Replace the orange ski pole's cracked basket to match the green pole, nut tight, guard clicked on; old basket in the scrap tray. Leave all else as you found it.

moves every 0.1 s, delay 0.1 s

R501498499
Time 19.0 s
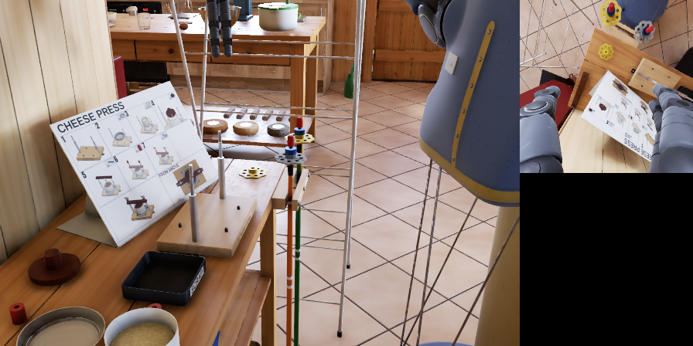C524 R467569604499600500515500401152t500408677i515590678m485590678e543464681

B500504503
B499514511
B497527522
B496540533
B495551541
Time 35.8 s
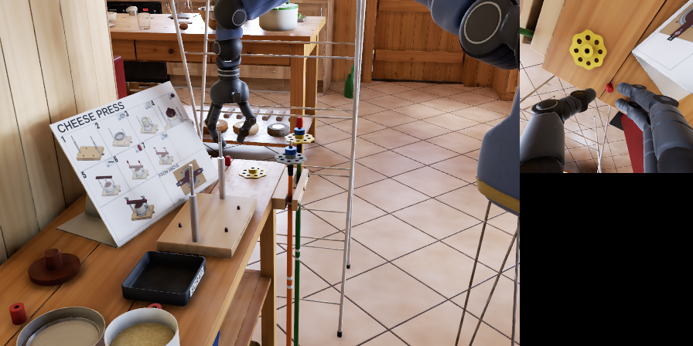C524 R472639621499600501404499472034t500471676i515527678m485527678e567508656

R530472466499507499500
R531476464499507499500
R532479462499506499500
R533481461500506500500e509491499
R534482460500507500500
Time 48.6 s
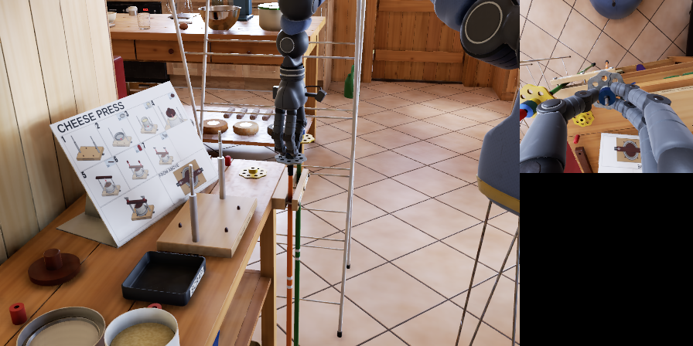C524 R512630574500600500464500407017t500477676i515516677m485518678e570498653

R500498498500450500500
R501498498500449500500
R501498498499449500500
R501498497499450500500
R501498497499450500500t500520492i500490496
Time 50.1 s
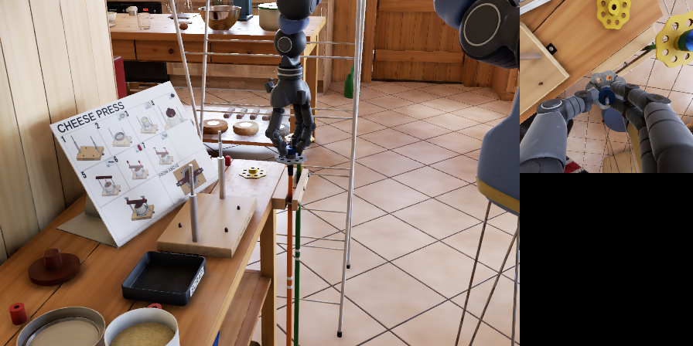C524 R511630574500600500573500569017t500477676i515516677m485518678e570493651

R504498498500449499500
R504498498500450499500
R504498498499450499500
R504498499499450500500
R503498499500450500500
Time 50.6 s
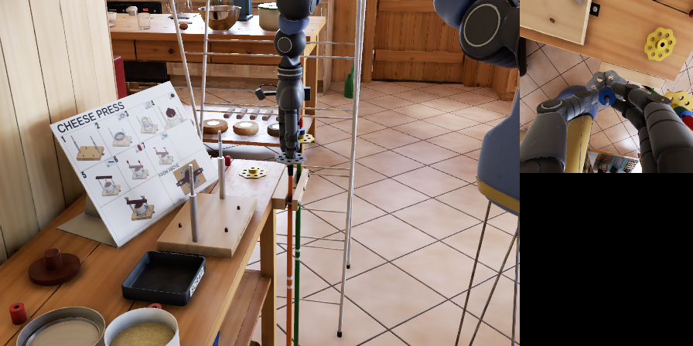C524 R511630573501600500491500600017t500478676i515516677m485518678e569492650

R503498499500450500500e499494496
R503498500500450499500
R503498500500459499500
R503498500500477500500
Ri500490497m500483493
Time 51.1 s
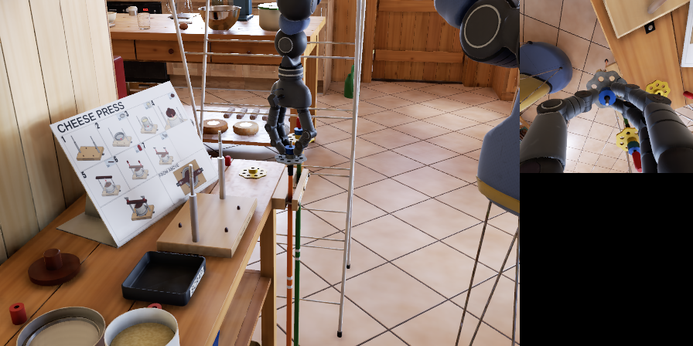C524 R512629573500600501422500562017t500478676i515516677m485518678e568489648

hold
R502498500
Rt500511496i500494498m500490496
Rt500501500i500499500m500499500
Rt500499500i500501500m500501500
Rt500498500i500503500m500503500
Rt500497500i500504500m500504500
Rt500497500i500504500
hold
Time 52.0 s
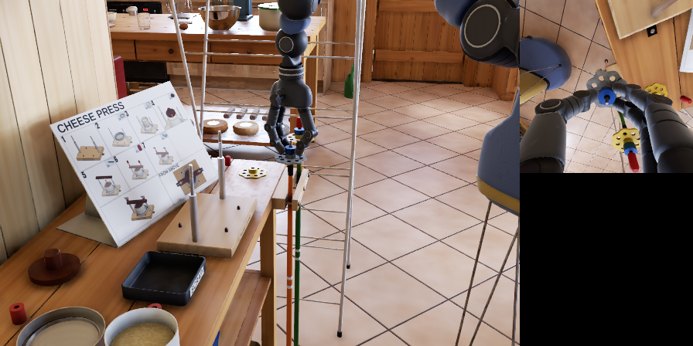C524 R512629573500600501420499560023t500474677i515519678m485521678e569489648

Rt500500499i500502499
Ri500501499
Ri500502500m500502500
R501499499500509500500i500503501
R501499499500528500500
R501498500500543500500t500500501
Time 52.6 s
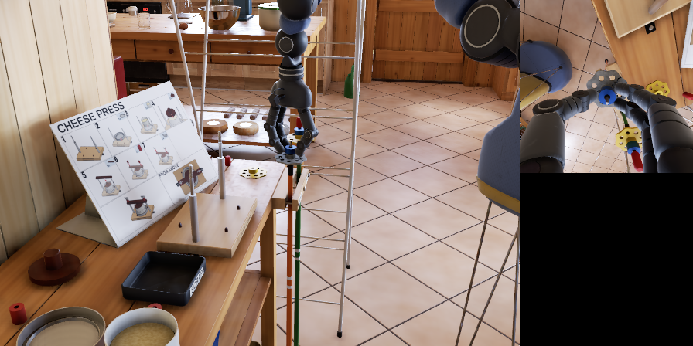C524 R512629573500600501427500568028t500473676i515524678m485525679e569489648

R501498500500549500500
R502498499500550500500i500501500
R501499499501550500500
R501499500501551500500
R501499500501550501500
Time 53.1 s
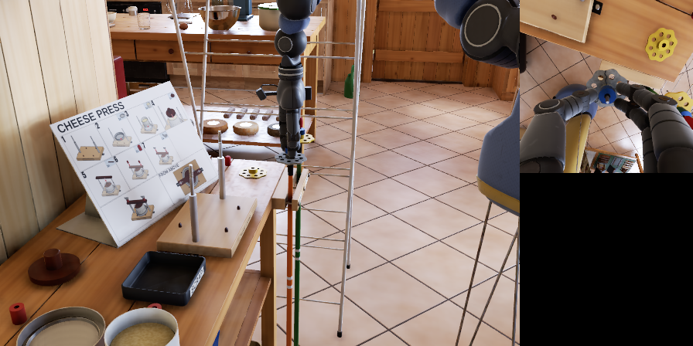C524 R512629573501600500506500600029t500473677i515525678m485525679e569492650

R501498499500550501500
R502498499500550500500
R502498499500550500500
R501499499501550500500
R501499499501550500500
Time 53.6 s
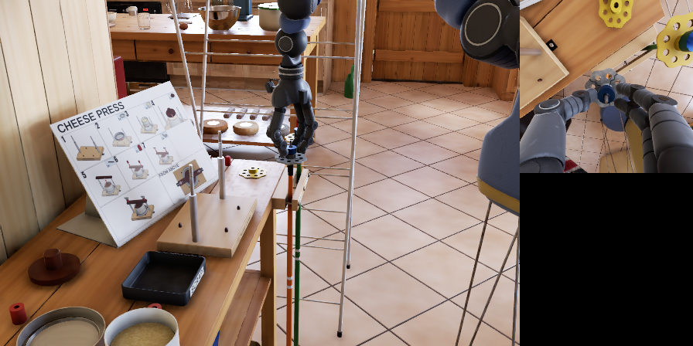C524 R512629573500600499582500558029t500473677i515525678m485525679e570493651

R501499499501550500500
R501498500500550500500e502500500
R501498500500550500500
R502498500501550500500
R502499499501550500500
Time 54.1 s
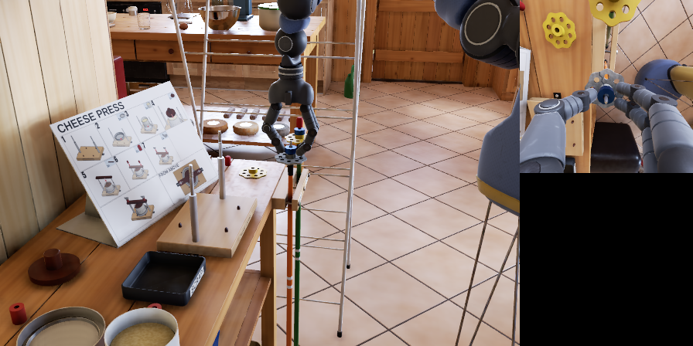C524 R512629574500600499596499472029t500473677i515525678m485525679e570494651

R501499499500550501500
R501498499500549501500
R502498499500550500500t500500499
R502498499501550500500
R501499499501550500500
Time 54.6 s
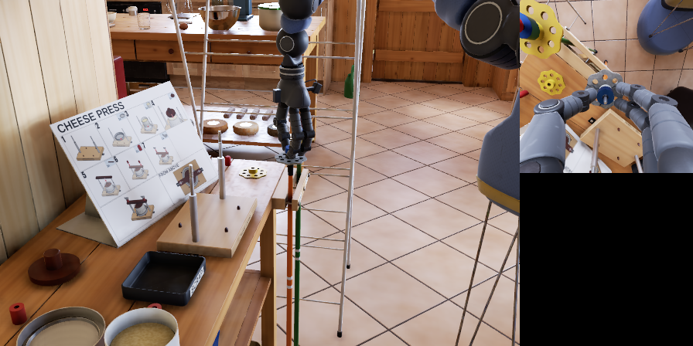C524 R512629574499600499538500407030t500473677i515525678m485525679e571496653

R501499499500550500500
R501499499500549500500
R501498499500550500500
R501498499500550500500
R501498499500550500500t500502500i500498500m500496499
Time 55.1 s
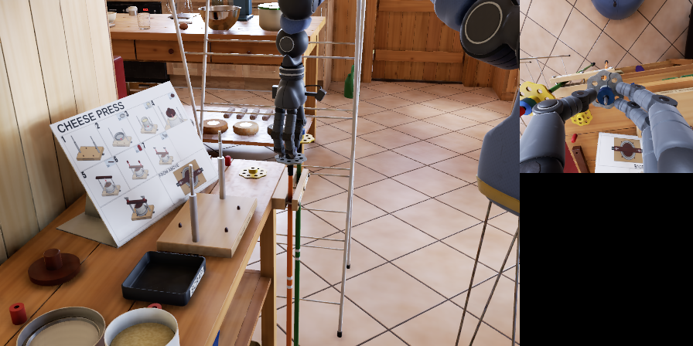C524 R512629573500600500450500413030t500473676i515525678m485525679e570498653

R501499499501550500500t500504500i500495500m500494499
R501499499501550500500
R501499500501550500500t500504500i500495500m500495500
R501498500500550501500t500499500i500495500m500496500
R501498499500544501500i500495500m500496500
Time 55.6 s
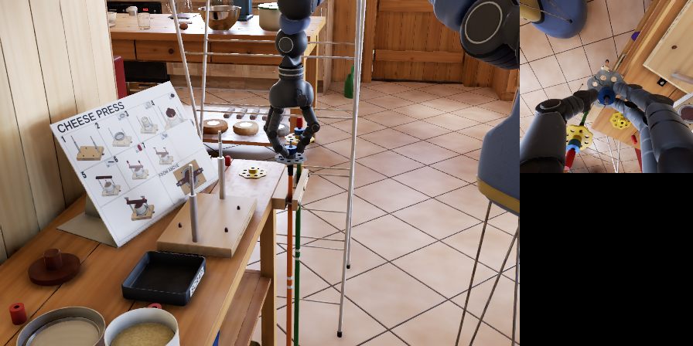C524 R512629574500600501401500485022t500476677i515520678m485519678e569500654

R502498499500526500500t500502500i500499500m500499500
Rt500511497i500495498m500494498
Rt500518494i500490496m500488495
R501499499500494500500m500487495
R501498499500476500500t500514495
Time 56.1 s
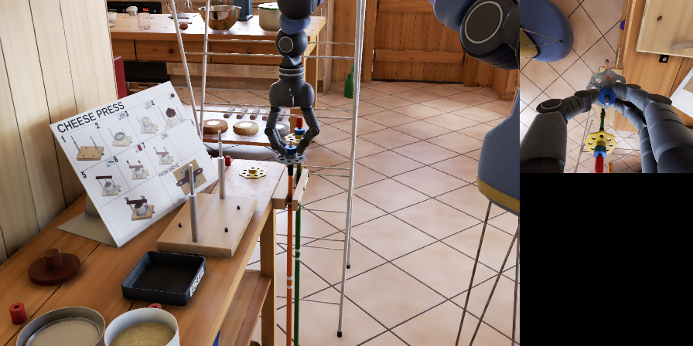C524 R512629573500600500401500516019t500477676i515518678m485519678e570501654

R501498499500459500500m500488496e501493498
R501498499500451500500t500515495
R501498499500450500500t500517494i500489496m500486495
R501498499499450500500t500519492i500488495m500485494
R501498499499450500500i500488495m500484494
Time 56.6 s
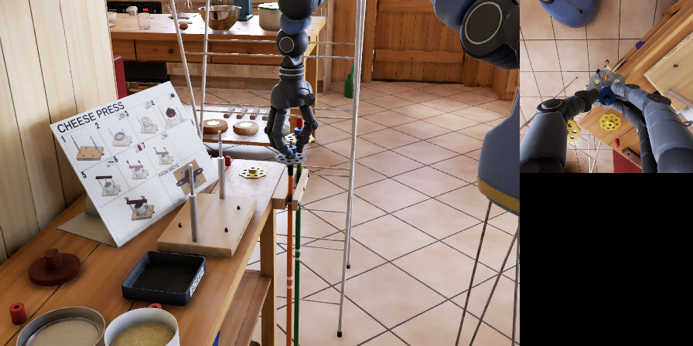C524 R512629574500600501417500445018t500477676i515517678m485518678e569499653

R501498499500449500500
R501498498500450500500
R501498498499450500500
R501498498499450500500
R501498498499450500500
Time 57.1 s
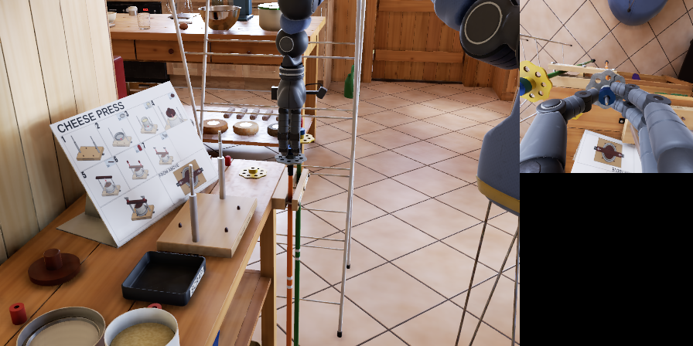C524 R512629574500600500492500400017t500477676i515516677m485518678e570497653

R501498498500449500500
R501498498500449500500
R501498497499450500500
R502498497499450500500
R502498497499450500500
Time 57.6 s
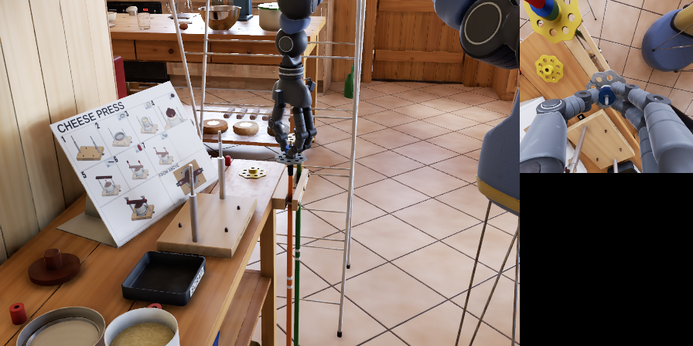C524 R512629574500600500573500432017t500477676i515516677m485517678e570496652

R502498497500449500500
R502498497500450500500
R502498497499450500500e501496498
R503498498499450499500
R503498498499449499500
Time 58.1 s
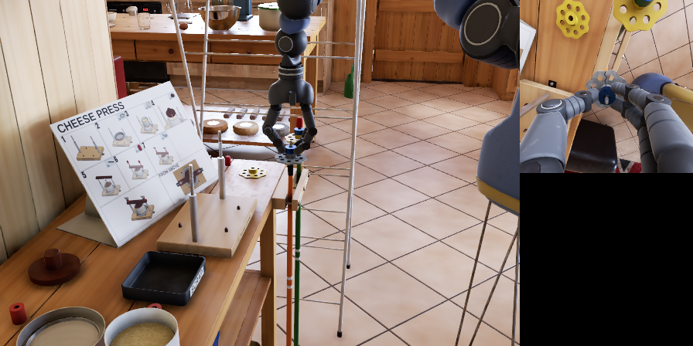C524 R512629574500600500599500515016t500477676i515517677m485516678e570494651

R503498498500450500500
R503498498500450500500
R503498498500450500500
R503498499499450499500
R503498499499450499500
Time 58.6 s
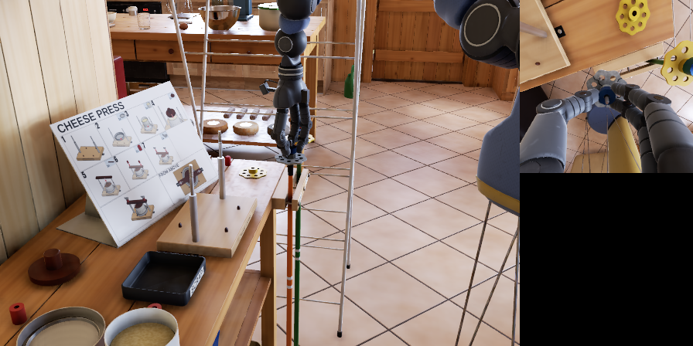C524 R512629574500600500549500587016t500478676i515517677m485516678e569493650

R502498499500450500500
R502498499500450500500e500494497
R502498499500451500500
R502497499499450500500
R502498499499450500500
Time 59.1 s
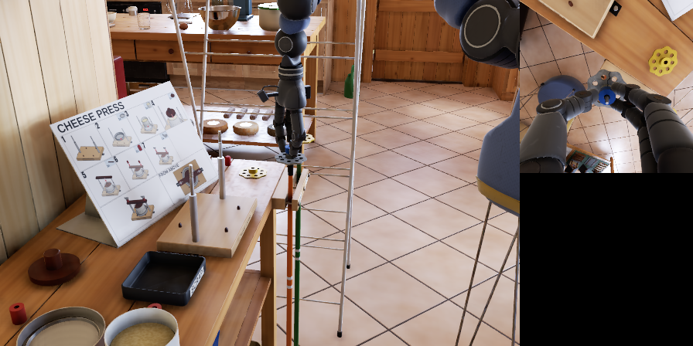C524 R512629574500600501463499593016t500478676i515517677m485517678e569490649

R502498499500453500500
R502497499500470500500
hold
hold
hold
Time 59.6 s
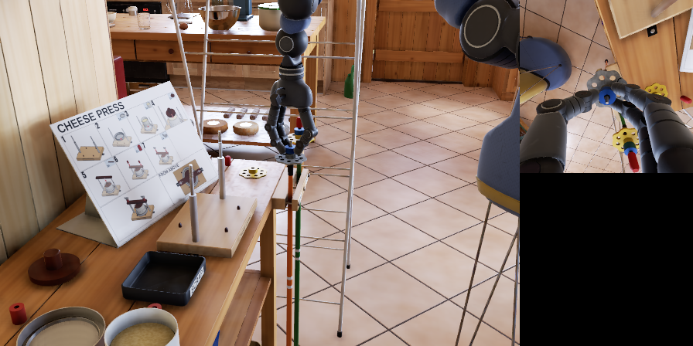C524 R512629574500600500420500560016t500478676i515517677m485517678e569489648

Rt500510497i500494498m500493497
Rt500501500i500499500m500499500
Rt500498500i500501500m500501500
Rt500497500i500502500m500502500
Rt500496499i500503499m500503499
Rt500497500
Rt500499500i500503500m500502500
Rt500501500i500502500
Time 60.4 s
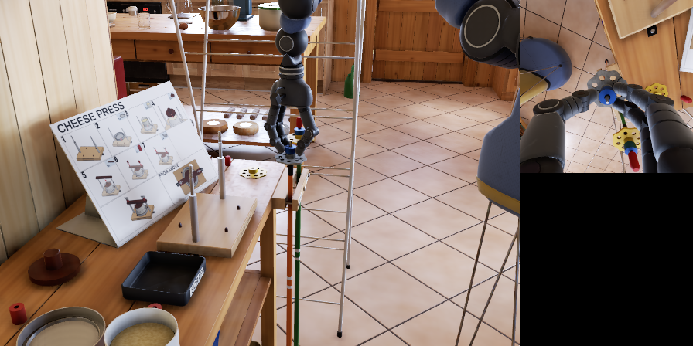C524 R512629573500600500420500561025t500473676i515521677m485521678e569489648

R501499500500511500500i500501500
R501499500500530500500i500502500m500503500
R501499499501544500500t500500501i500502500m500503500
R501498499501549500500t500499501i500503501m500503500
R501498499500550500500
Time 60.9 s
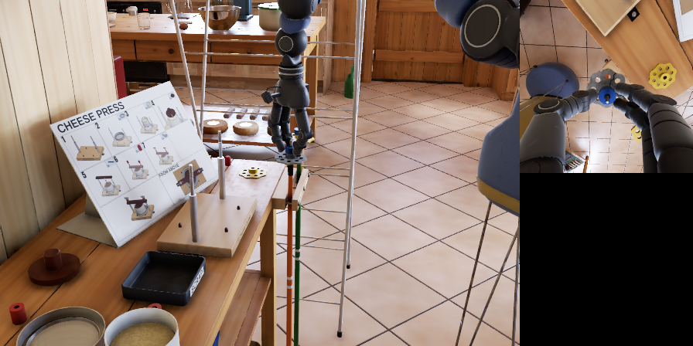C524 R512629573501600501455500589027t500474676i515524677m485524678e569490649

R501498500500550500500
R501499500501550500500
R501499500501550500500
R501499499501550501500e502501503
R501498499500550501500
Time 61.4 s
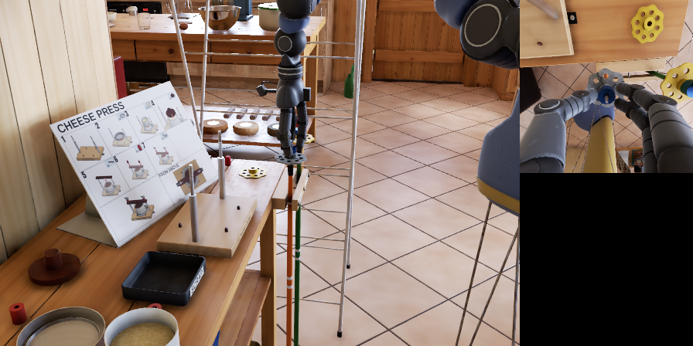C524 R512629574501600500542500591029t500473677i515525678m485525678e569493650

R502498499500550500500
R502499499500550500500
R501499500501550500500
R501499500501550500500
R501498499500550500500
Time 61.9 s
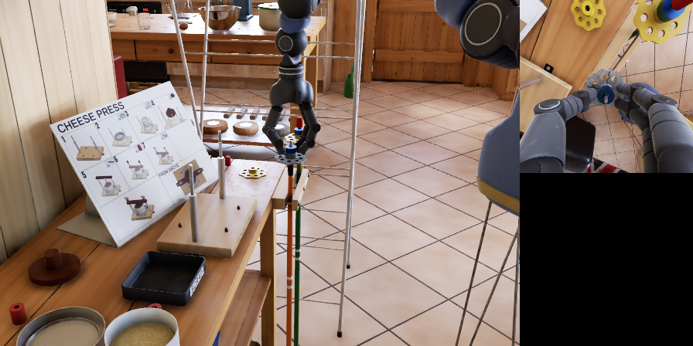C524 R512629574500600499597500524030t500473677i515525678m485525678e570494651

R501498499500550500500
R502498499501550500500
R502499499501550500500
R501499499501550500500
R501498499500550500500
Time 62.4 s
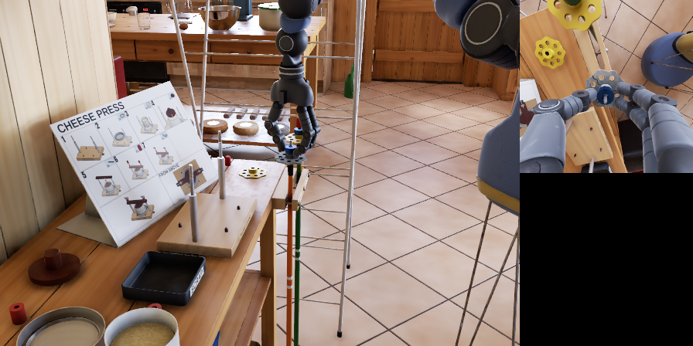C524 R512629574500600499579500438030t500473677i515525678m485525678e570496652

R501498499500550501500
R502498500501549501500t500500499e501500500
R502499500501550500500
R501499499500550500500
R501499499500550500500
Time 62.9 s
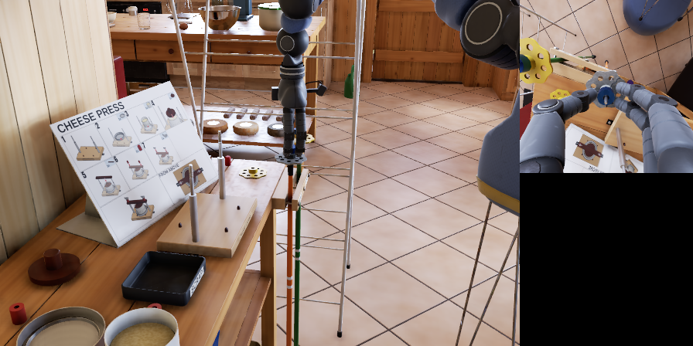C524 R512629574499600500500500400030t500473676i515525678m485525678e570497653

R501498499500550500500
R501498499500550500500
R501499499500550500500t500502501i500496500m500497500
R501499499500550500500t500504501i500495500m500495500
R501498499501550500500t500504500i500495500m500495500
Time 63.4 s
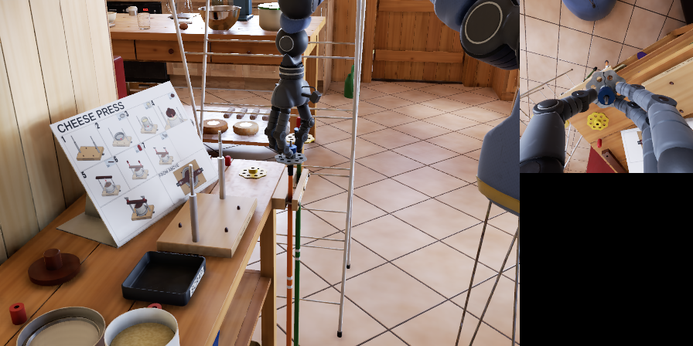C524 R512629574500600500422500438028t500473677i515524678m485524678e570499653

R501498499501550500500t500506500i500495500m500495500
R501499499501549501500t500500499i500495500m500495500
R501499499500542501500i500495500m500495500
R501498499500525500500t500503499i500499499m500499499
Rt500512497i500494498m500494498
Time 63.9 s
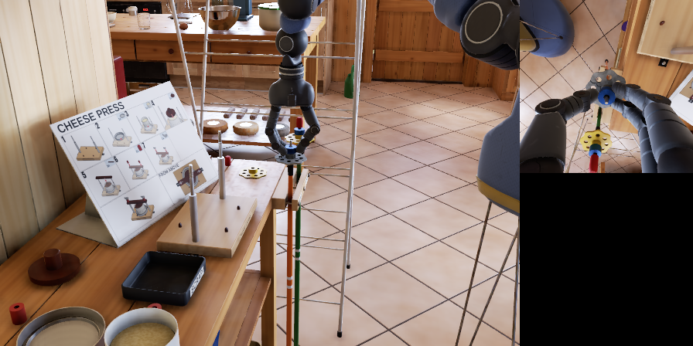C524 R512629574500600501401500514021t500475677i515518679m485519679e570501654

Rt500519493i500489495m500489495
R502498500500492501500t500521492i500486494m500485494
R501498500500474501500
R501498500500458500500
R501498499500450500500i500487495
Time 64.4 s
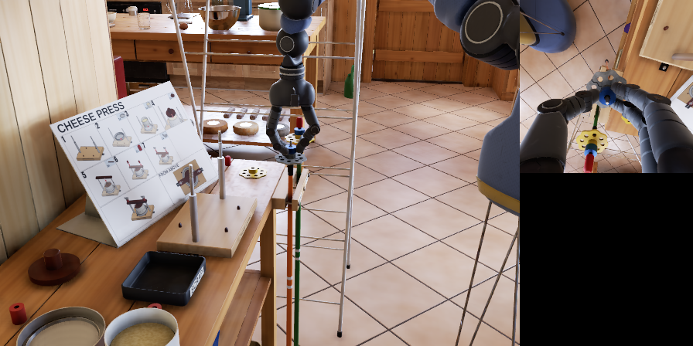C524 R512629574500600501400500494016t500479676i515517677m485518678e570500654

R500498499500449500500m500485494e502493499
R500498499500450500500
R500498499500449500500
R500498499499450500500
R501498498499450500500
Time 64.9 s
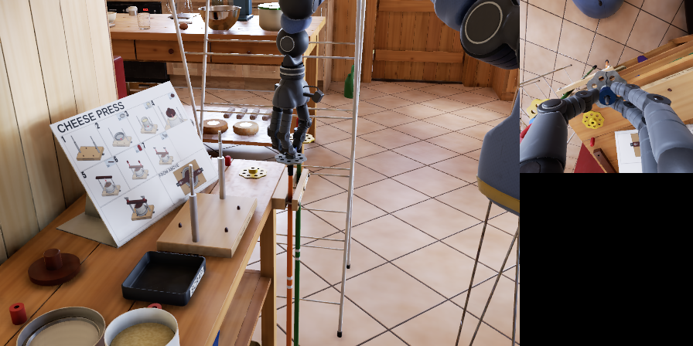C524 R512629574499600500443500418016t500478676i515516677m485518678e570498653

R501498498500450500500
R501498498500449500500
R501498498500450500500
R501498498499450500500
R501498497499450500500
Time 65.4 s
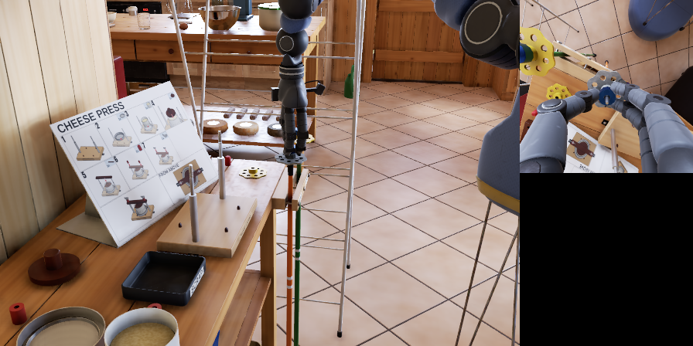C524 R512629574499600500529500404016t500478676i515516677m485518677e571497653

R502498497500449500500
R502498497500449500500
R502498497499449500500
R502498497499450500500
R503498497500450500500e500495498
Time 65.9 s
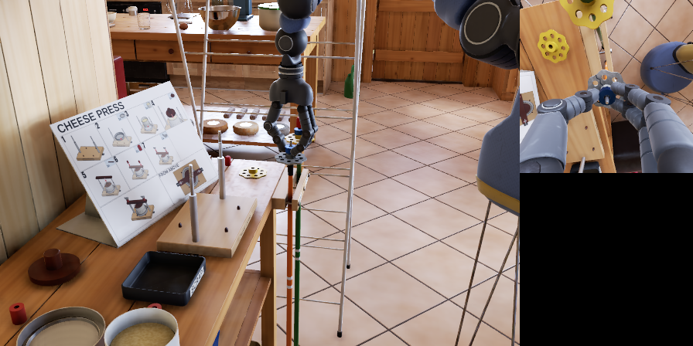C524 R512629574500600499593500464016t500478676i515516677m485517677e571495652

R503498497500450499500
R503498498500450499500
R503498498499450499500
R503498498499449500500
R503498498499450500500
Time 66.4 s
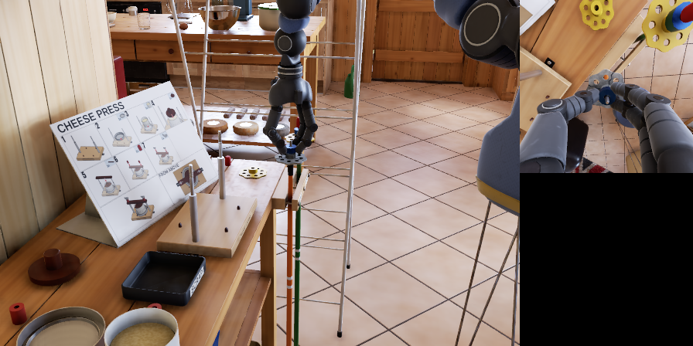C524 R511629574500600500586500550016t500478676i515516677m485517677e570493651

R503498498500450500500
R503498499500450499500
R503498499500449499500
R503498499500449500500
R503498499500450500500e501493498
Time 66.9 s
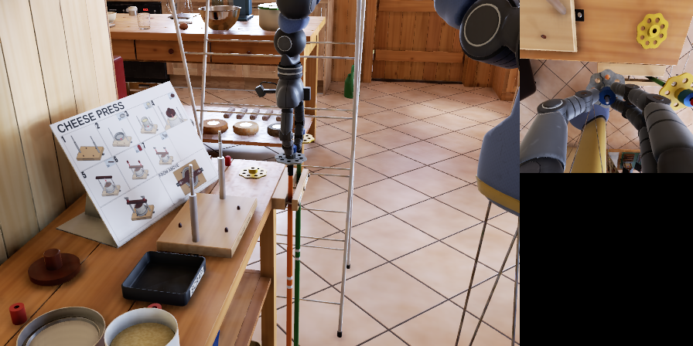C524 R512629573501600500514500599016t500478676i515516677m485518678e569492650

R503498500500450500500
R503498500500450499500
R502498500500450499500
R502498500500454500500
R502498500500472500500
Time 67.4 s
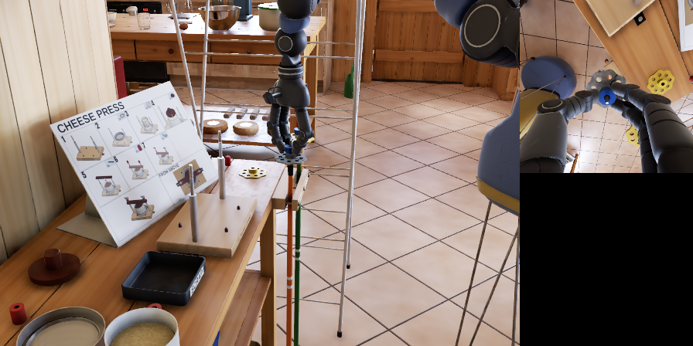C524 R512629573501600500431500573016t500478676i515516677m485518678e569490649

R502498500500490500500
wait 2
Rt500514495i500492497m500490496
Rt500504499i500498499m500497499
Rt500499500i500501500m500501500
Rt500498500i500502500m500502500
Rt500497500i500503500m500503500
Rt500496500i500504500m500504500
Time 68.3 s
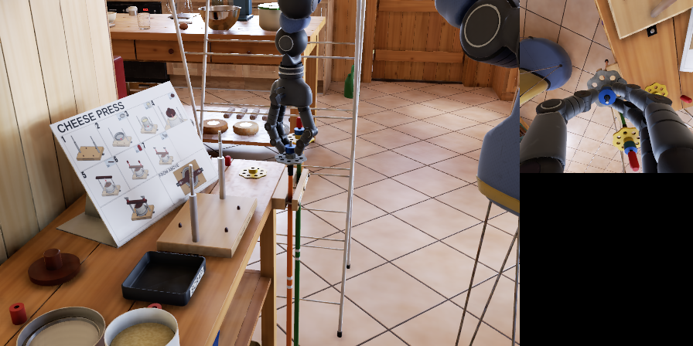C524 R512629573500600500420500561021t500476677i515518678m485520678e569489648

hold
Rt500499500i500503500
Ri500501500
Ri500502500m500502500
R501498499500504500500i500502500
R501498499500521500500i500503500
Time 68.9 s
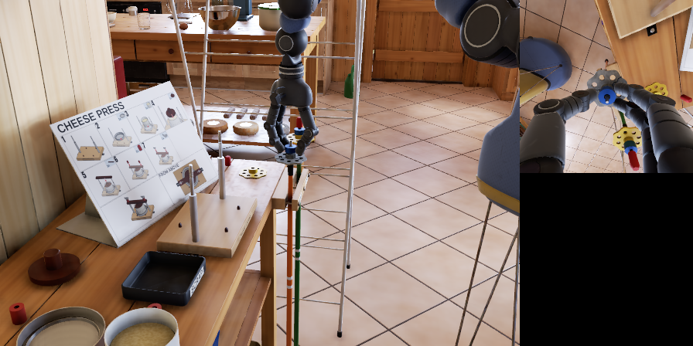C524 R512629574500600501421500561028t500473677i515523678m485524678e569489648

R501498499500539500500m500501500
R501498500500548500500
R501498500501550500500
R501498500501550500500
R501499499501551500500
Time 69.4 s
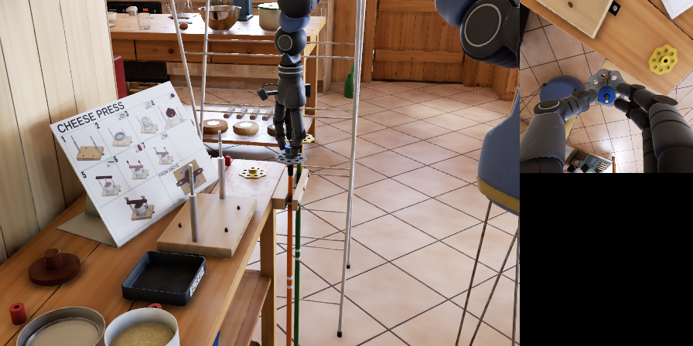C524 R512628574501600500481500598029t500473677i515525678m485525678e570491649

R501498499500550501500
R502498499501549501500
R502498499501550500500e501500501
R501499499500550500500
R501498500500550500500
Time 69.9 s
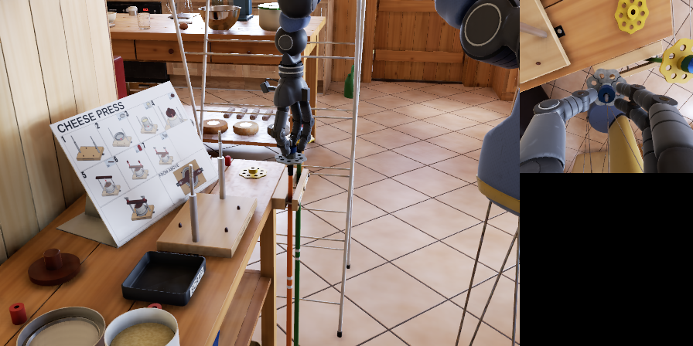C524 R512628574501600500565500576029t500473677i515525678m485525678e570492650

R501498500500550500500
R501498499501550500500
R501498499501550500500
R502498499501549500500
R502499500500549500500
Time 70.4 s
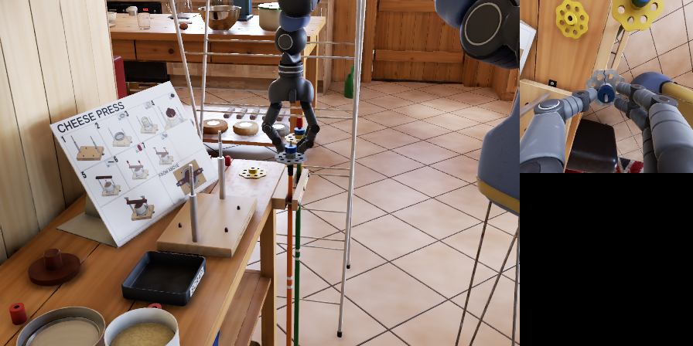C524 R512628574500600499600500496029t500473677i515525678m485525678e571494651

R502499499500550501500i500496500m500495500
R501498499501550501500
R501498499501550500500m500495500
R501498499500549500500i500496500m500495500
R501498499500546500500i500496500m500495500
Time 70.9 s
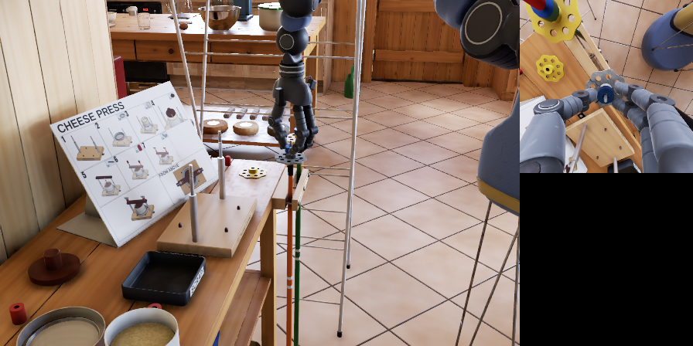C524 R512628574500600500559500420026t500473677i515522678m485520678e571495652

R502498499500528500500i500496500m500495500
Ri500496500m500495500
Ri500496501m500499500
R501498500500495500500i500496501
R501498500500478500500i500495500
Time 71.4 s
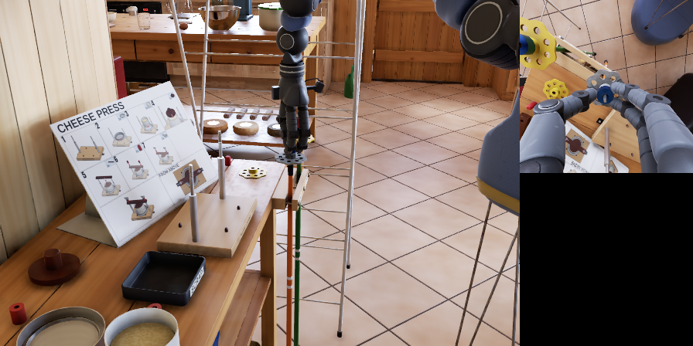C524 R512628573500600499530500405021t500473677i515516678m485517679e571496653

R501499500500461500500i500499499m500498499
R501499500500452500500t500508497i500494497m500493497
R501498500500450500500t500515495i500488495m500488496e500494497
R501498499500450500500t500520493i500484494m500484494
R501498499500451500500i500484494
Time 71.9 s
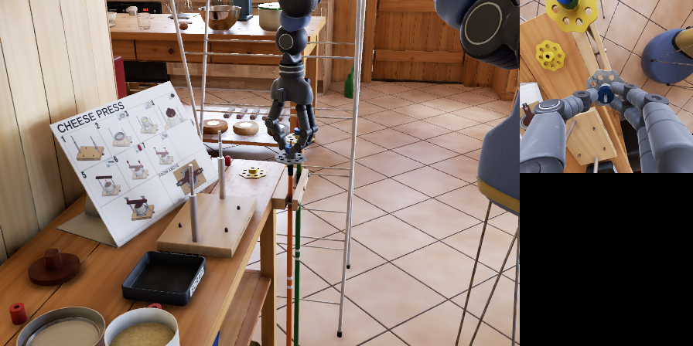C524 R512628574500600500586500449017t500475676i515515678m485515678e571495652

R501498499499451500500
R501498499499450500500
R501498499499450501500
R501498499500449501500
R501498498500450500500
